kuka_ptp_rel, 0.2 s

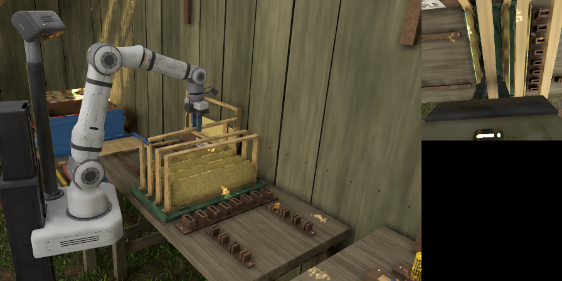R joints -14 8 100 0 69 -3, 514 112 277, 4 1 -100, 28 -96 0, 22. Torso joints 400. Base. Camera 65 -1247 748, 33 88 -34, 94 -34 3

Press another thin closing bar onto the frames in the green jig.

PTP_REL {A1 0.04, A2 0.07, A3 0.30, A4 0.00, A5 -0.37, A6 -0.03}
GRIP(0.0)
